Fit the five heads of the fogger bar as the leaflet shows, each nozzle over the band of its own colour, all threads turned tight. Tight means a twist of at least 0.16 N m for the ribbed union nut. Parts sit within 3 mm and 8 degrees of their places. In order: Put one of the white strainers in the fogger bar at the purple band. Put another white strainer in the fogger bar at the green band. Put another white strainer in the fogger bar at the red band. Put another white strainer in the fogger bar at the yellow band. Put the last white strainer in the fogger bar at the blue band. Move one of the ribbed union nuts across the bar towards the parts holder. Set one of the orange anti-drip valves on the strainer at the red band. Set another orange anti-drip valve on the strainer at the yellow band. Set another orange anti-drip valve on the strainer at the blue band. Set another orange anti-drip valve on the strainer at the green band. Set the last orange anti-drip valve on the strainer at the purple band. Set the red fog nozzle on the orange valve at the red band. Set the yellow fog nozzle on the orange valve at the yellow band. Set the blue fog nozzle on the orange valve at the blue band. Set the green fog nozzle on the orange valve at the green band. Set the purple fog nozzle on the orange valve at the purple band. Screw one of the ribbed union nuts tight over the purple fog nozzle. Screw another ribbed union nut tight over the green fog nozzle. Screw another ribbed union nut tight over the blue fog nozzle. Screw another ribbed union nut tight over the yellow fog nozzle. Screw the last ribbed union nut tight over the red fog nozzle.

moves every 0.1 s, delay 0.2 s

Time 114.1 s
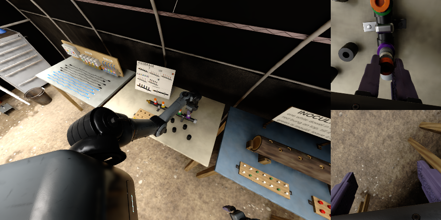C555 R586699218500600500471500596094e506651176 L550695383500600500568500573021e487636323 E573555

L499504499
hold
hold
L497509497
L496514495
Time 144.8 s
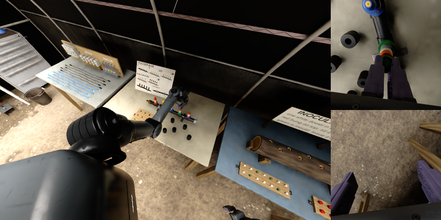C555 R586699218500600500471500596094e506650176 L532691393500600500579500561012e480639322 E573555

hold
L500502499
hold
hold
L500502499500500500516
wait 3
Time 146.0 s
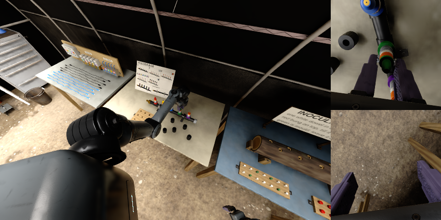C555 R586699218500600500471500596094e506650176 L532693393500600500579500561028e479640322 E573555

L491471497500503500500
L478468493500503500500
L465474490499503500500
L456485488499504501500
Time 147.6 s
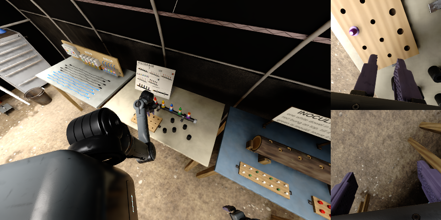C555 R586699218500600500471500596094e506651176 L465690374500600500590500544028e472650289 E573555

L469529491500503500500
L481527494500503500500
L491519497500502500500
L497508499
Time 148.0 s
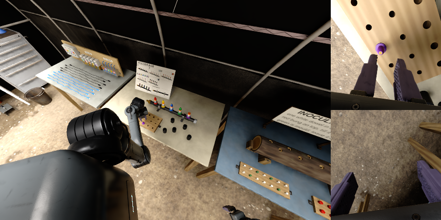C555 R586699218500600500471500596094e506650176 L451703370500600500592500539028e465652285 E573555

hold
hold
hold
L500504500
L500508501
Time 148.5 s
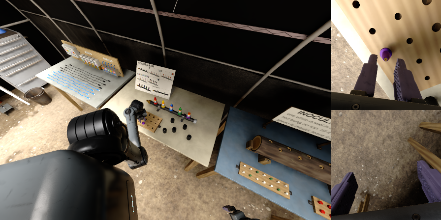C555 R586699218500600500471500596094e506651176 L450705369500600500592500539028e463652285 E573555

L500514501
L500518500
L500516500
L500510500
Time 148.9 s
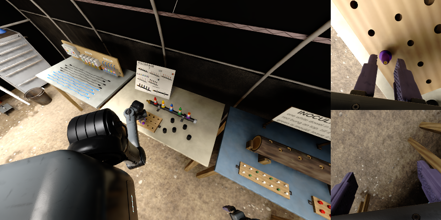C555 R586699218500600500471500596094e506651176 L450710370500600500592500539028e458652284 E573555

L500505500
hold
hold
L500500500500501500472
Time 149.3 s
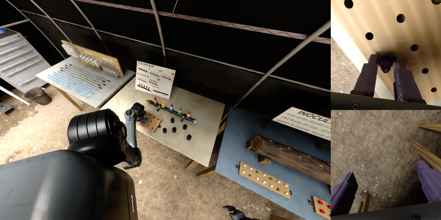C555 R586699218500600500471500596094e506650176 L450714369500600500592500539028e455653284 E573555

L500500500
hold
hold
hold
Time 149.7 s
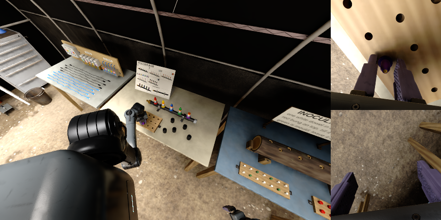C555 R586699218500600500471500596094e506650176 L450714369500600500593500538019e455653284 E573555

hold
L500498500
L501490501
L505482501
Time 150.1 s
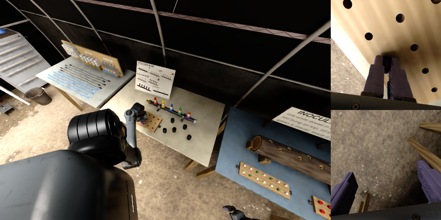C555 R586699218500600500471500596094e506650176 L450713369500600500593500538012e455653284 E573555

L517482502
L530485503
L540485505
L546484506
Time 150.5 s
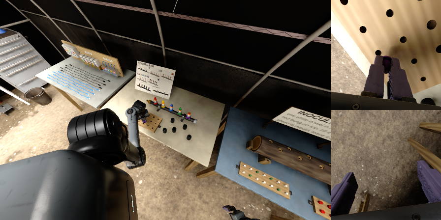C555 R586699218500600500471500596094e506651176 L458706370500600500593500538012e462652285 E573555

L549484507
L548485507
L548485507
L548486506
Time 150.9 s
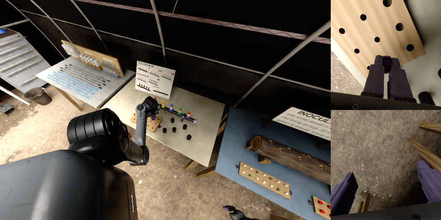C555 R586699218500600500471500596094e506651176 L479699374500600500593500538012e466652289 E573555

L548486506
L549486506
L549486507
L549487507
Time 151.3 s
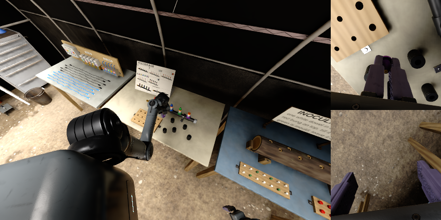C555 R586699218500600500471500596094e506650176 L500693376500600500593501538012e471650296 E573555

L549488506
L548489506
L549489506
L549490507
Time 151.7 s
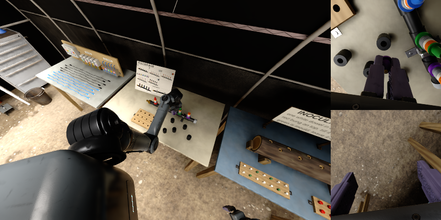C555 R586699218500600500471500596094e506651176 L522687379499600500593501538012e478646306 E573555

L550492507
L547496506
L537502504
L525507503
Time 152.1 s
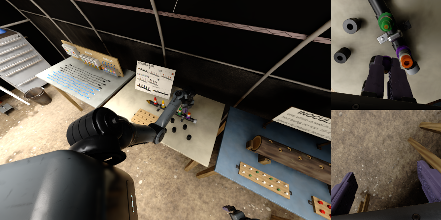C555 R586699218500600500471500596094e506651176 L544684382499600500593501538012e487639317 E573555

L512506502
hold
L500500500
hold
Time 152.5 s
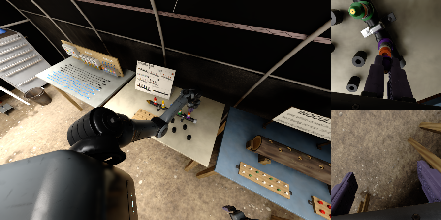C555 R586699218500600500471500596094e506651176 L551686383500600500593500538012e489636321 E573555

L500501500
L499508500
L499515499500499500500
L499514499
L499509500
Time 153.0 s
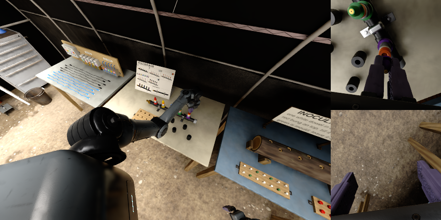C555 R586699218500600500471500596094e506651176 L551688383500600500593500538012e488636321 E573555

L499507500
L500505499
hold
L500501500
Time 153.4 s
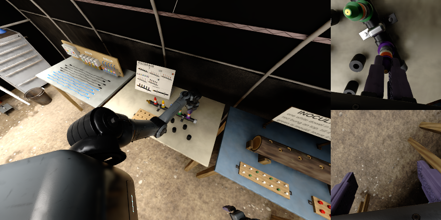C555 R586699218500600500471500596094e506651176 L550692383500600500592500539013e487636322 E573555

hold
hold
L500501499500500500516
hold
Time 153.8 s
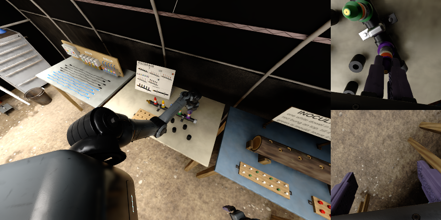C555 R586699218500600500471500596094e506651176 L550693383500600500592500539012e487636322 E573555

hold
hold
L500501500
hold
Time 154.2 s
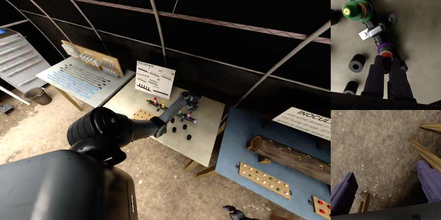C555 R586699218500600500471500596094e506651176 L550693383500600500592500539024e487637322 E573555

L500497500500500500520
L500488499
L500478496
L499477486
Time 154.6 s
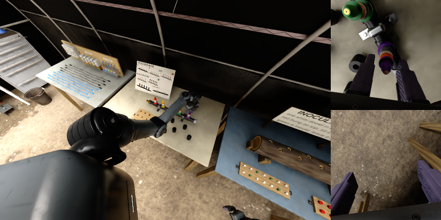C555 R586699218500600500471500596094e506650176 L550692383500600500592500539048e487637321 E573555

L499483475500497500500
L498496463500479500500
L498506457500460501500
L497515455500451501500
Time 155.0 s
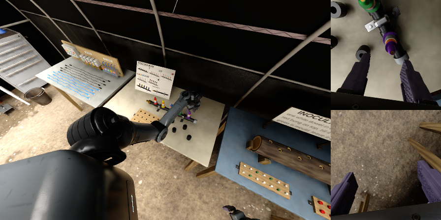C555 R586699218500600500471500596094e506651176 L550683375500600500589500545048e487641311 E573555

L498520457500450500500
L498524459500450500500
L498527461500450500500
L498530464500450500500
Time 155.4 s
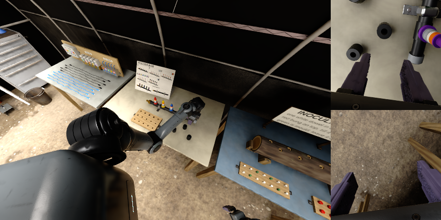C555 R586699218500600500471500596094e506650176 L549690355500600500536500593048e477648300 E573555

L498531468500450500500
L499528478500450499500
L500522487500450499500
L500512495500451500500
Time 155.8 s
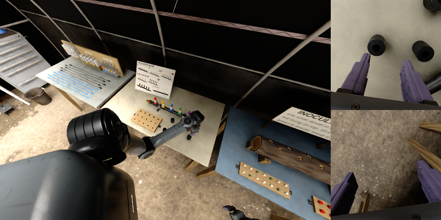C555 R586699218500600500471500596094e506650176 L548703340499600500461500592048e470650295 E573555

L500504499500451500500
L500500501500450500500
L500499500500454500500
L500499500500472500500
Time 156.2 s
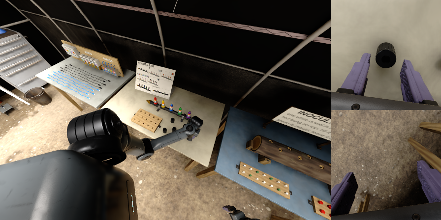C555 R586699218500600500471500596094e506650176 L548708338500600500408500538048e471650295 E573555

L500500500
hold
hold
L500505500
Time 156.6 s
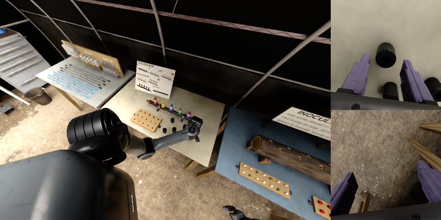C555 R586699218500600500471500596094e506651176 L548708338500600500400500504048e472650295 E573555

L500512500
L500517500
L500519499
L500516500
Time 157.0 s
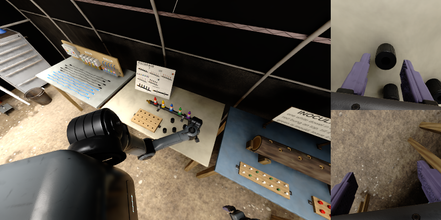C555 R586699218500600500471500596094e506651176 L548712338500600500400500505048e473650293 E573555

L500511500500500500495
hold
hold
L500500500500500500495
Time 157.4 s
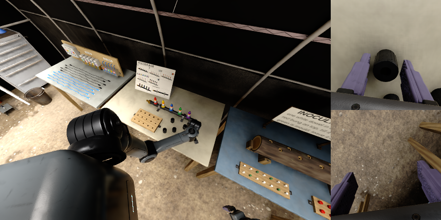C555 R586699218500600500471500596094e506650176 L548718338500600500400500505048e475650292 E573555

hold
L500500500500500500495
hold
L500500500500500500495
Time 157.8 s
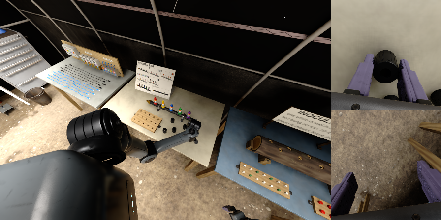C555 R586699218500600500471500596094e506651176 L548718338500600500400500505035e475650292 E573555

hold
L500500500500500500495
L500497500500496500500
L500486501501478500500
L501472502501460500500
L501460504500452500500
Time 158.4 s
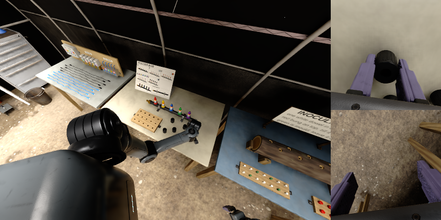C555 R586699218500600500471500596094e506650176 L548717338500600500400500497034e475649292 E573555

L501453507500450500500
L501450512499450500500
L501452516499450500500
L501457521499453501500e500484542
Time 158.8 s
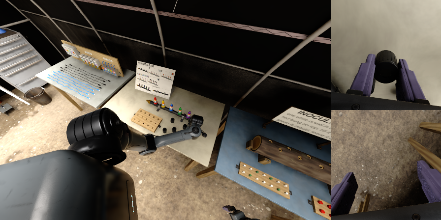C555 R586699218500600500471500596094e506650176 L549698340500600501428501431034e473647309 E573555

L501463524499457501500e500492518
L502467530500456500500e503498502
L502470537500452500500e510498498
L502476544501450500500e515493506
